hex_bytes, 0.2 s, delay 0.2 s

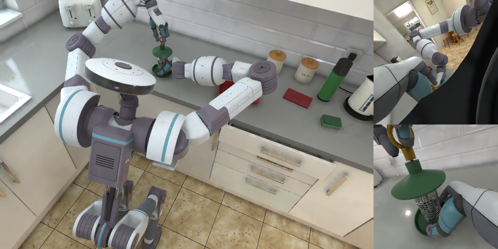R -74 1022 1290, -61 72 33, 48 0 88, 46, tips 23 13 153, 22 104 154, 8 54 92. L -96 825 1296, 9 99 -9, -70 13 70, 14, tips 22 -34 153, 23 -82 155, 9 -54 92. Camera 1958, 5 76 64, 100 -6 0

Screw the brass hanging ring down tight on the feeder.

7DD8018188107F67FB9BA7E98058048037FB80F80080080081C8407E38C6805804E0C800800800800800800800800800
